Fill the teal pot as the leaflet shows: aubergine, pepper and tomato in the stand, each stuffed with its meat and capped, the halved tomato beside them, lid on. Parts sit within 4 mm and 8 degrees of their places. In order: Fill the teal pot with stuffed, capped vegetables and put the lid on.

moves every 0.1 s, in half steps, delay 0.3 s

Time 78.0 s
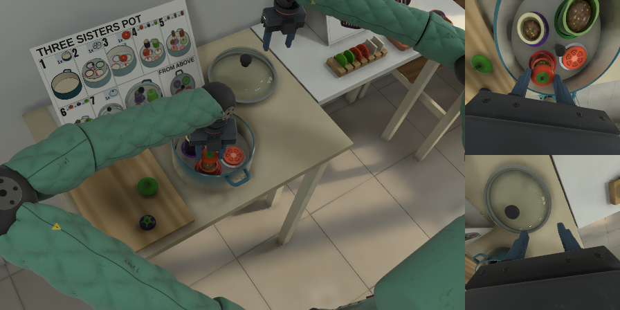C556 R558739506500600500596500530058e673692452 L513756419500600500599500512045e432662329

L503518499
L503512499
L503510497
hold
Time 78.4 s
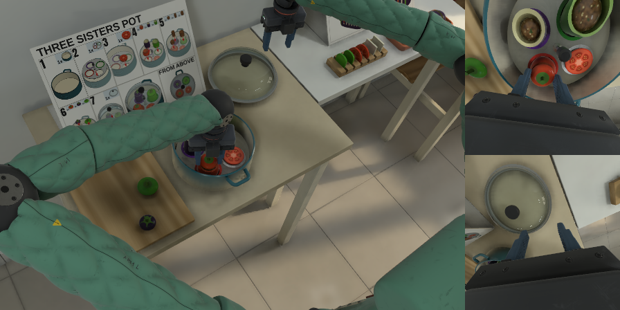C556 R558739506500600500596500530058e673692452 L513762419500600500599500512045e432664332

hold
hold
L503498499500500500512
hold
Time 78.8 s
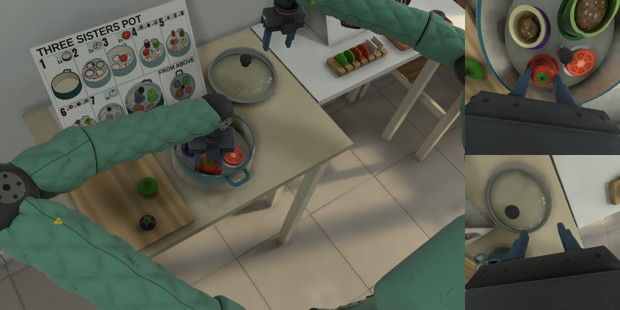C556 R558739506500600500596500530058e673692452 L513764419500600500599500512045e432665332

hold
L501496498
hold
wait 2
L501476498
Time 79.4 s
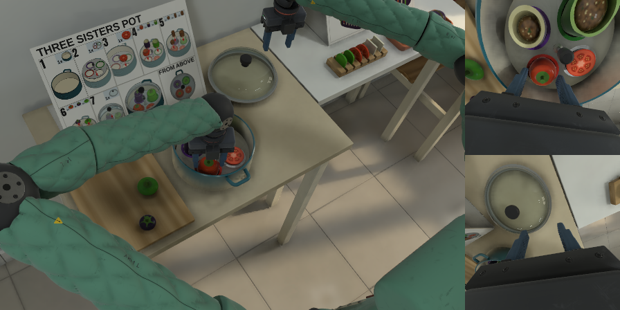C556 R558739506500600500596500530058e673692452 L513764419500600500599500512057e432665332

L497454492
L486438478e489496466
L470432460499500502497e477506444
L450450441
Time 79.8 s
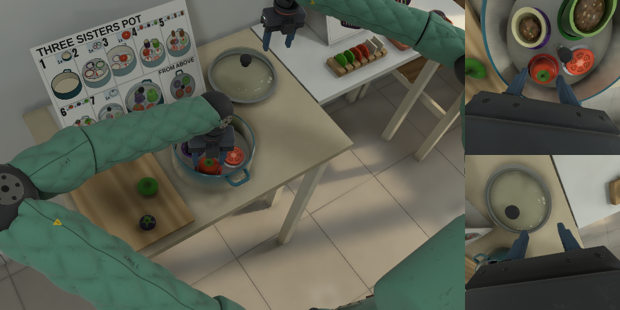C556 R558739506500600500596500530058e673692452 L513761419500600500599500512057e431664332

L435474425
L427494417
L430504416500500500500e455574399
L430510416e457588395
